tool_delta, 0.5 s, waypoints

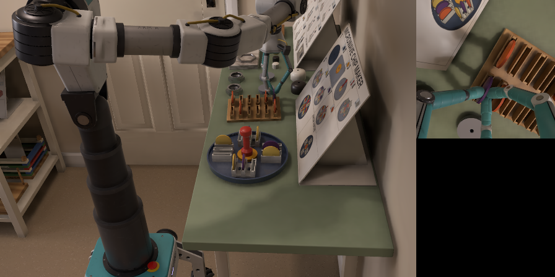R 138 766 1350, 0 100 0, -100 0 7, 2, tips 0 -8 200, 5 4 200, -6 4 200. Base. Camera 1680, -5 57 82, 100 9 0

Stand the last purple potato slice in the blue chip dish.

R504502445500500484498t500507498i495494497m506495497 B500500500
